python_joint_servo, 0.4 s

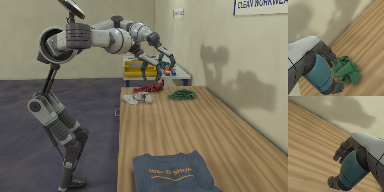R joints 139 66 -116 128 59 -70 78, 650 -280 1060, 0 0 -100, 98 -18 0, 50, tips 22 23 153, 30 93 155, 5 93 154. L joints 137 42 -120 100 77 -45 46, 814 140 1060, 0 1 -100, -94 34 0, 50, tips 22 -23 153, 29 -93 154, 6 -94 155. Torso joints 468. Base. Camera 499 -1846 1417, 6 96 -29, 100 -7 0
right.servo_j([2.421, 1.153, -2.033, 2.226, 1.025, -1.225, 1.367])
right.gripper.move(0.050)
right.move_thumb(0.022, 0.023, 0.153)
right.move_index(0.030, 0.093, 0.155)
right.move_middle(0.005, 0.093, 0.154)
left.servo_j([2.387, 0.738, -2.086, 1.746, 1.349, -0.778, 0.800])
left.gripper.move(0.050)
left.move_thumb(0.022, -0.023, 0.153)
left.move_index(0.029, -0.093, 0.154)
left.move_middle(0.006, -0.094, 0.155)
torso.move(0.468)
base.move(0.000, 0.000, 0.000)

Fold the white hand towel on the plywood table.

right.servo_j([2.418, 1.150, -2.034, 2.219, 1.026, -1.221, 1.365])
right.move_thumb(0.022, 0.022, 0.153)
left.servo_j([2.383, 0.734, -2.086, 1.739, 1.353, -0.776, 0.795])
base.move(-0.066, 0.001, 0.002)
